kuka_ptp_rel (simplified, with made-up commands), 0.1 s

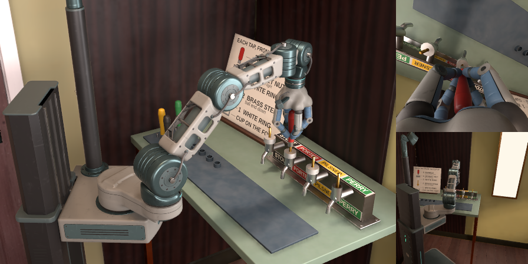R joints 37 -73 39 51 -19 90 -49, 564 196 197, 0 0 -100, -24 97 0, 10, tips 0 -12 156, 14 0 156, 0 16 156, -14 0 156. Torso joints 567. Base. Camera 382 -1356 1011, -6 88 -46, 100 6 -2

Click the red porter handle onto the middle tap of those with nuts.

GRIP(0.0)
SET_thumb({thumb_x 0.0, thumb_y -16.0, thumb_z 10.0})
SET_index({index_x 24.0, index_y 0.0, index_z 17.0})
SET_middle({middle_x 0.0, middle_y 24.0, middle_z 17.0})
SET_ring({ring_x -24.0, ring_y 0.0, ring_z 17.0})
